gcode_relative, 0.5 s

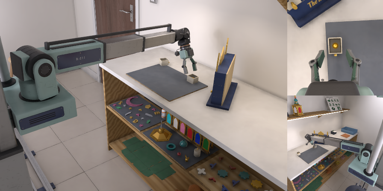R 974 37 74, 0 -42 -91, -100 1 0, 64. Base. Camera -218 -1088 801, 52 70 -49, 81 -59 1

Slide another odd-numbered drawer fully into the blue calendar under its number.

G91 G1 X-0.5 Y-0.8 Z-36.9
